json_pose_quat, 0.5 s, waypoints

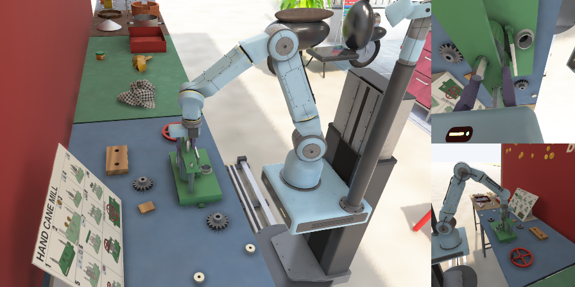R 500 -45 952, 0 2 -100, -100 0 0, 39. Base. Camera 689 934 1650, -23 -79 -57, -97 24 5
{"arm": {"position": [0.500, -0.045, 0.952], "rotation": [0.007, -0.707, 0.707, 0.007], "gripper": 0.039}, "base": [0.000, 0.000, 0.000]}

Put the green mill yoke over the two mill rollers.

{"arm": {"position": [0.500, -0.045, 0.948], "rotation": [0.006, -0.707, 0.707, 0.009], "gripper": 0.051}}
